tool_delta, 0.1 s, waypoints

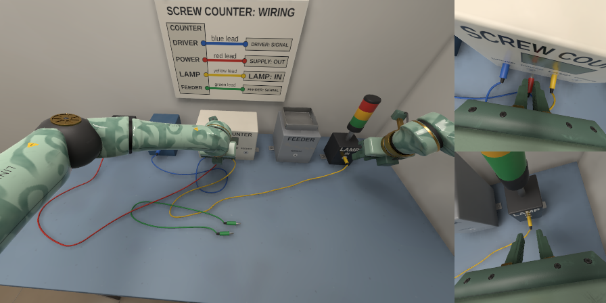R 431 441 403, 3 87 49, 100 1 -7, 26. L -27 504 462, 2 87 50, 100 2 -7, 11. Base. Head 4 46. Camera 558, 0 72 69, 100 0 0

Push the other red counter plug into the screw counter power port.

R500500500500501499500 L510495506499500501490 B500500500 E498500
